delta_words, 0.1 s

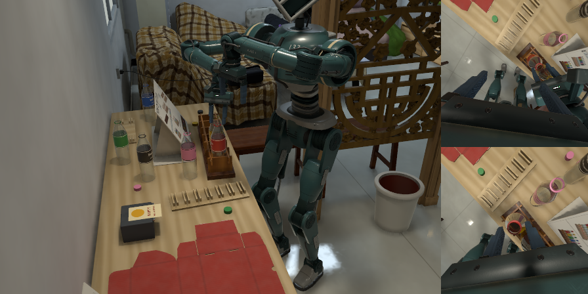R -42 728 1552, -9 96 -28, -94 0 33, 44. L 22 591 1475, 0 100 0, -62 0 78, 110. Base. Camera 971, -2 48 88, 100 4 0

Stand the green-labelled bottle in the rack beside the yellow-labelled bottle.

R left 4 up 22 away 3 tipaway 0 open 4 L right 0 B500500500
